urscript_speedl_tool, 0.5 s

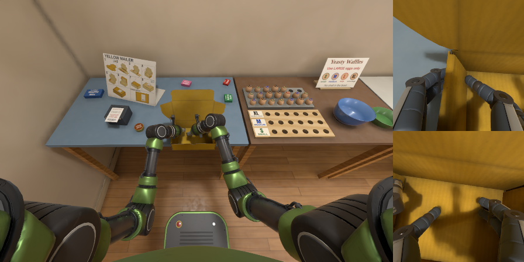R 8 733 496, -5 91 41, 97 -6 25, 69, tips 0 -42 145, 12 45 147, -12 44 146. L -128 726 522, -7 76 64, 100 7 2, 23, tips 0 19 143, 12 -21 146, -12 -20 146. Base. Camera 1575, 0 82 57, 100 0 0

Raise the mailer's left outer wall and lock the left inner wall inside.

speedl(in_tool([0.000, 0.000, 0.000, 0.00, 0.00, 0.00]), a=5) # right
rq_move(106) # right
set_thumb([0.000, 0.000, 0.000]) # right
set_index([0.000, 0.000, 0.000]) # right
set_middle([0.000, 0.000, 0.000]) # right
speedl(in_tool([0.006, -0.013, 0.002, -0.03, 0.03, -0.01]), a=5) # left
rq_move(255) # left
set_thumb([0.000, -0.030, -0.014]) # left
set_index([0.000, 0.024, -0.011]) # left
set_middle([0.000, 0.023, -0.010]) # left
set_base([0.000, 0.000, 0.000])
